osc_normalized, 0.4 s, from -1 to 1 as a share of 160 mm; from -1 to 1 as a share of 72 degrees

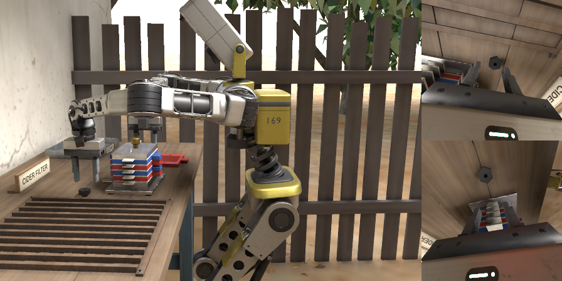R 360 -49 89, 2 20 -98, -99 13 0, 48. L 512 172 60, 0 -1 -100, 99 -13 0, 48. Base. Camera 164 1500 461, -2 -98 -21, -100 2 0

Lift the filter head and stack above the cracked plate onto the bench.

[0.000, 0.000, 0.000, 0.000, 0.000, 0.000, 0.12, -0.423, 0.138, 0.100, -0.084, 0.011, 0.000, 0.12, 0.000, 0.000, 0.000]
